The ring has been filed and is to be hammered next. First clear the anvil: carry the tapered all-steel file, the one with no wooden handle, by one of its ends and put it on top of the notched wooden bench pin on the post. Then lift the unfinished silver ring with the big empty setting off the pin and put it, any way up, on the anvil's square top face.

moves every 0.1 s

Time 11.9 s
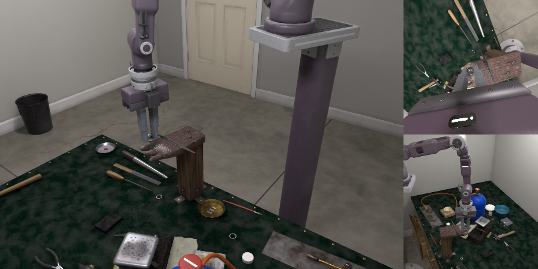C531 R464618447500600500579500562018e481492440

R500485500
R500490500
hold
R500499500
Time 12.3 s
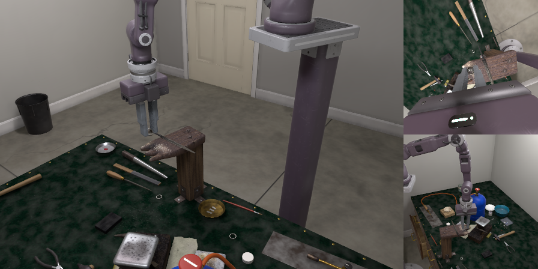C531 R464614447500600501579500562018e482488441

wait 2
R500500495
R500500488
R499500476
R499501465
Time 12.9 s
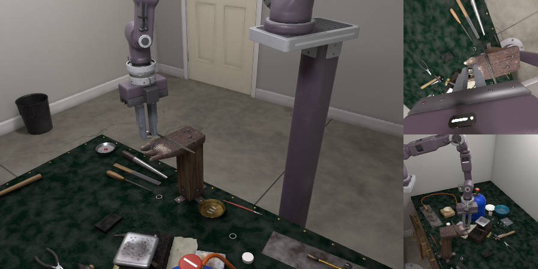C531 R464614441500600501579500562018e484488436

R500503456
R499506451499500500500e511510473
R499509448
R499511449
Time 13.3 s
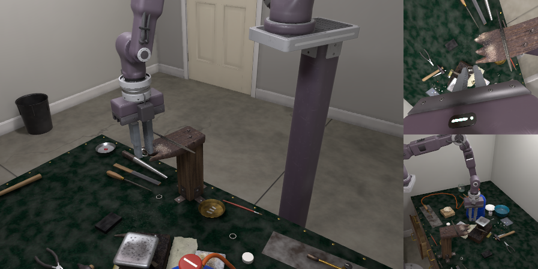C531 R464617421500600501579499562018e489493424

R499514449
R499517450
R499521452
R499524453
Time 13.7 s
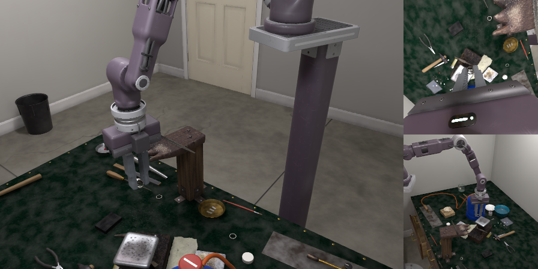C531 R464623403500600501579499562018e495505412

R498528456
R498531461
R499535470
R499537479
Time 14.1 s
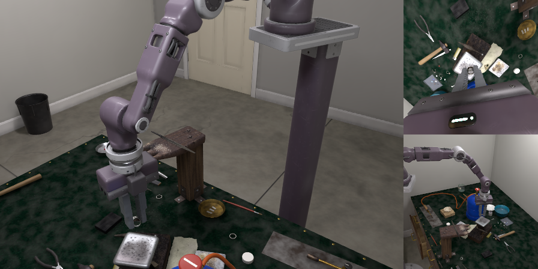C531 R464637384500600501579499562018e500525407

R499534489
R498526496
R499518499
R499511501500500500518
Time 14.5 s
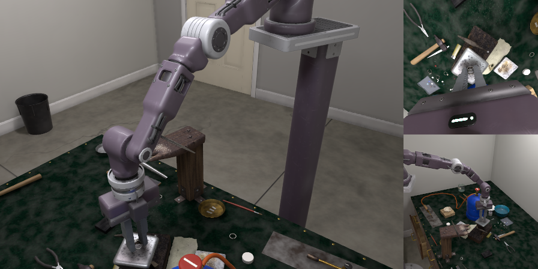C531 R464648380500600500579500562018e502542409

hold
hold
hold
hold
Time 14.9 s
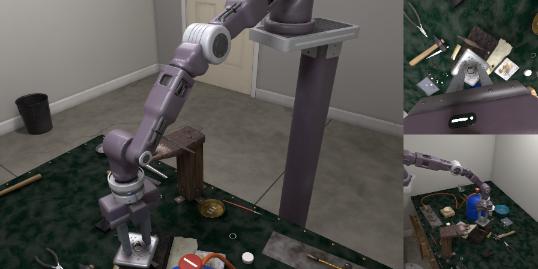C531 R463649381500600500579500562036e503544410

hold
hold
hold
R500494500
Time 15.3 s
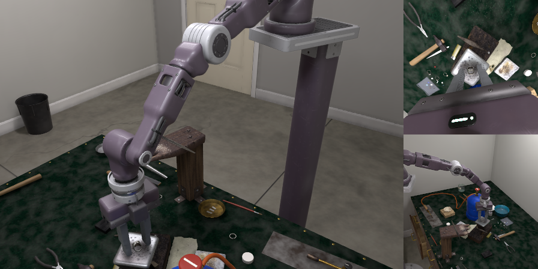C531 R463649381500600500579500562036e503544410

R500486500
R502474501
R503463503500500500500
R507458507
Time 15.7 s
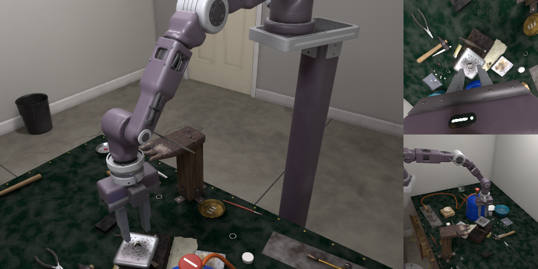C531 R464637381500600500579501562036e501529407

R511461510
R510471509
R507483507
R504492504
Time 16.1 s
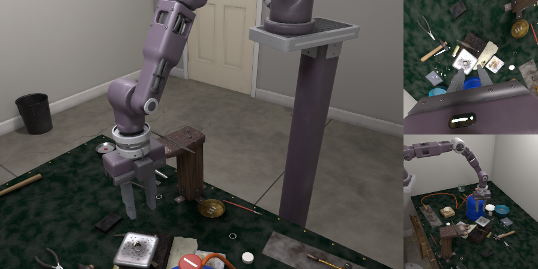C531 R468626385500600500579501562036e502511405

hold
hold
hold
hold
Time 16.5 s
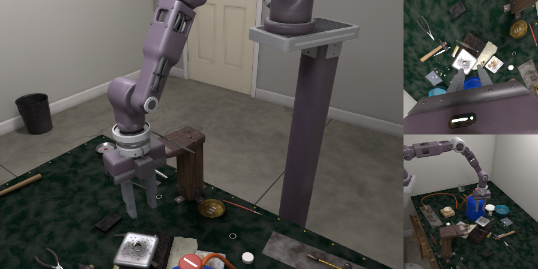C531 R468626385500600500579500562036e502511405

hold
hold
hold
hold
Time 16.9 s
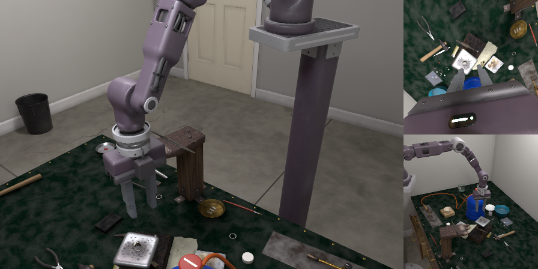C531 R468626385500600500579500562036e502511405

hold
hold
hold
hold
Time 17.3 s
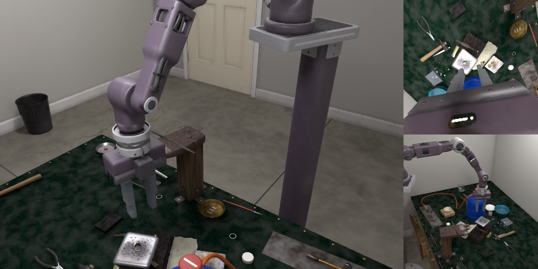C531 R468626385500600500579500562036e502511405

done
